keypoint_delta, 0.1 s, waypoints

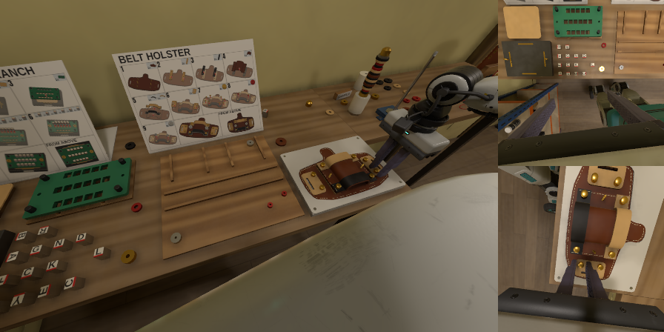R 389 442 336, 0 100 0, -31 0 95, 23. L -378 160 0, 0 100 0, 90 0 43, 128. Base. Head -25 52. Camera 474, 0 79 62, 100 0 0

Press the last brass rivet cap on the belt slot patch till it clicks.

R500499501499500498501500498 L499500500 B501500500 E501500
